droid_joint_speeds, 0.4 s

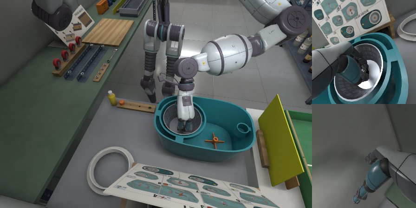R joints 75 14 -27 119 10 -102 99, 727 -32 779, 68 60 -43, 70 -71 11, 119, tips 21 -14 152, 30 130 154, 6 130 155. L joints 40 60 -58 117 18 -79 88, 570 328 114, 0 0 -100, -87 -50 0, 13, tips 21 -39 153, 34 -72 154, 8 -72 154. Torso joints 551. Camera 973 385 749, -57 -26 -78, -38 92 -2

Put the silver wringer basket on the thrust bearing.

[0.00, 0.00, 0.00, 0.00, 0.00, 0.00, 0.00, 0.00, 0.000, 0.000, 0.000, 0.000, 0.000, 0.000, 0.000, 0.000, 0.000, 0.00, 0.00, 0.00, 0.00, 0.00, 0.00, 0.00, 0.86, 0.002, 0.041, 0.011, 0.003, -0.017, 0.005, 0.001, -0.029, 0.012, 0.000]
